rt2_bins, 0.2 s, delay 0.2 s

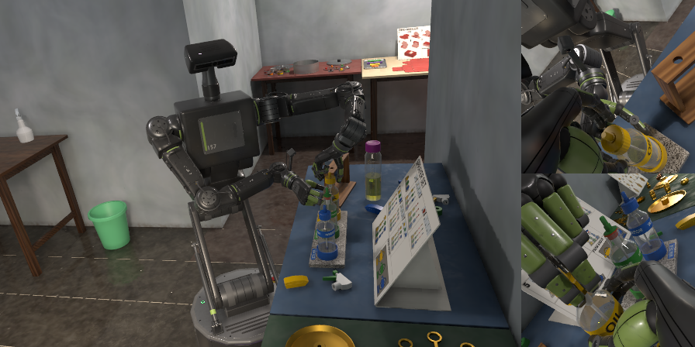R 381 294 910, 42 84 -34, 90 -45 1, 47, tips 15 14 124, 25 76 125, 6 76 125, -10 43 56, -22 42 51. L 383 299 980, 0 1 -100, 83 56 1, 51, tips 15 -14 124, 23 -80 125, 6 -79 125, -10 -40 65, -22 -39 59. Base. Camera 1625 -310 1642, -88 25 -41, 33 94 -11

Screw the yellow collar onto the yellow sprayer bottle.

0 128 128 128 128 128 128 169 128 128 128 128 128 128 128 128 128 128 128 128 128 128 128 127 128 128 127 127 215 120 128 128 128 128 128 128 128 128 128 128 128 128 128 128 128 128 128 128
